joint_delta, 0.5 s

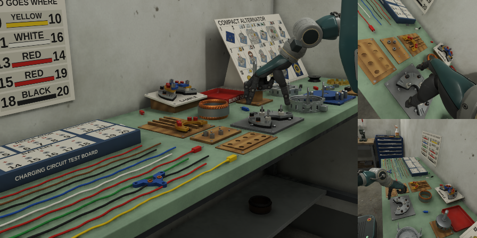R joints 71 83 -85 121 66 -45 25, 468 -266 76, 0 0 -100, 93 37 0, 96, tips 15 -10 123, 24 101 126, 6 105 125, -10 40 66, -22 39 59. Torso joints 710. Base. Camera -178 815 368, 66 -71 -27, -74 -67 -4

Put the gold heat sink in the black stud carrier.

R555377479439463443587458t500527501i500482499m500476500r500500500l500500500 B500500500
